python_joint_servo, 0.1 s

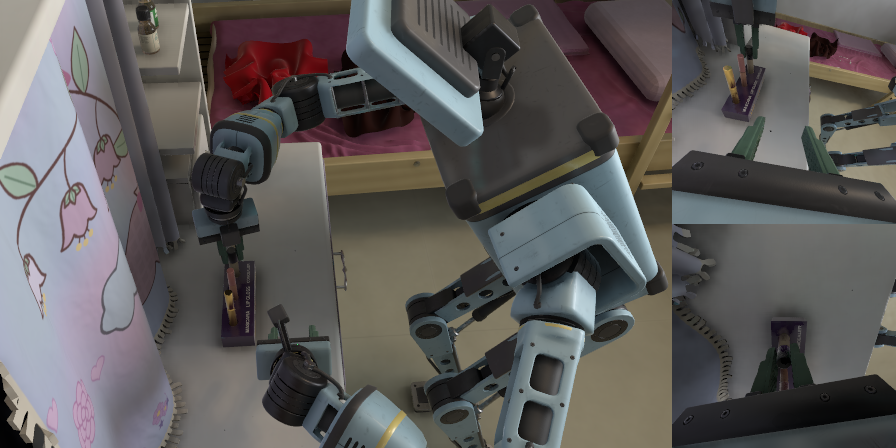R joints 107 11 -72 78 -107 102 143, 557 -30 842, -1 -2 -100, -98 -18 1, 18. L joints 81 63 -52 111 -60 65 -61, 458 191 883, -5 -82 -58, -100 5 0, 52. Torso joints 341. Base. Camera 483 800 1805, -10 -67 -73, -99 13 2
right.servo_j([1.868, 0.186, -1.259, 1.368, -1.874, 1.788, 2.500])
right.gripper.move(0.018)
left.servo_j([1.411, 1.106, -0.904, 1.937, -1.046, 1.126, -1.057])
left.gripper.move(0.052)
torso.move(0.341)
base.move(0.000, 0.000, 0.000)

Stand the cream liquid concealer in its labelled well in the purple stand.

right.servo_j([1.874, 0.181, -1.293, 1.356, -1.869, 1.768, 2.504])
right.gripper.move(0.008)
left.servo_j([1.413, 1.106, -0.903, 1.939, -1.045, 1.127, -1.055])
torso.move(0.340)
